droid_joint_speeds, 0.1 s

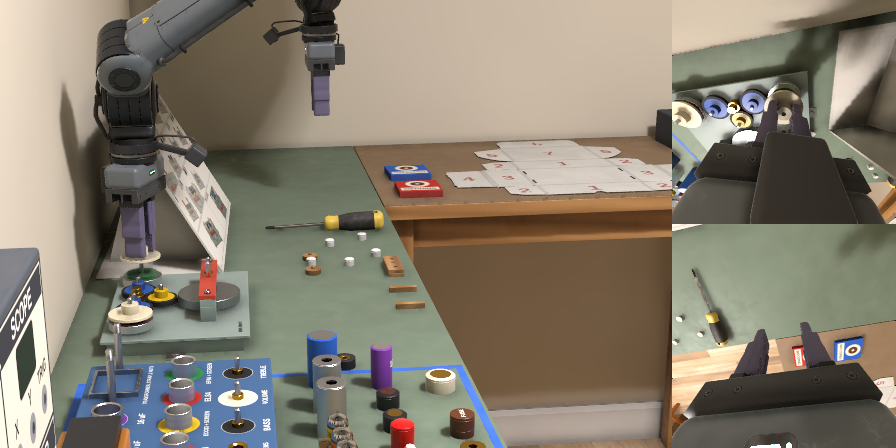R joints 38 57 -106 123 -43 -53 -44, 143 -229 182, 0 0 -100, 1 -100 0, 46. L joints 28 31 -54 59 -54 -36 69, 435 291 80, 0 0 -100, -33 -94 0, 20. Torso joints 717. Base. Camera 267 1793 526, -7 -96 -27, -100 8 -2

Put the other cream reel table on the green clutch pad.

[0.00, 0.00, 0.00, 0.00, 0.00, 0.00, 0.00, 0.51, 0.00, -0.05, -0.03, -0.10, 0.07, 0.03, -0.07, 1.00, 0.000, 0.000, 0.000, 0.00]
